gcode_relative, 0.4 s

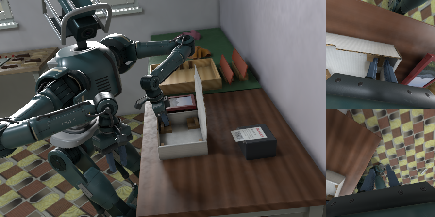R 330 -362 148, -1 -1 -100, -42 -91 1, 32. L 309 88 43, 15 21 -97, -39 91 13, 19. Base. Camera 821 -1053 747, -37 81 -46, 93 36 -12

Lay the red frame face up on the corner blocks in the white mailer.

T2 G91 G1 X11.4 Y-27.1 Z4.8
